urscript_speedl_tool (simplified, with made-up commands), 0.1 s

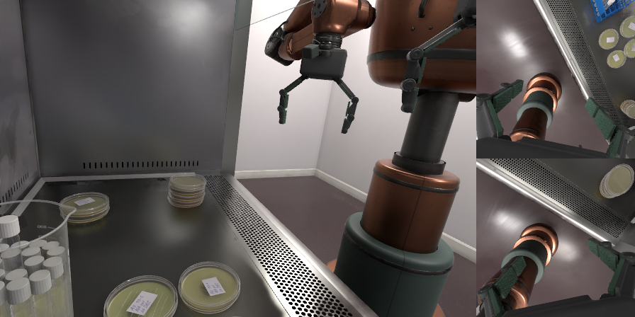R 192 84 645, 0 100 0, -92 0 39, 138. L 316 13 354, 0 100 0, -92 0 39, 138. Camera 1084, 3 27 96, 99 -10 0

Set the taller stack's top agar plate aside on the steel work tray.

right: speedl(in_tool([-0.001, -0.002, 0.108, 0.00, 0.00, 0.00]), a=5)
right: rq_move(0)
left: speedl(in_tool([-0.002, 0.000, 0.102, 0.00, 0.00, 0.00]), a=5)
left: rq_move(0)
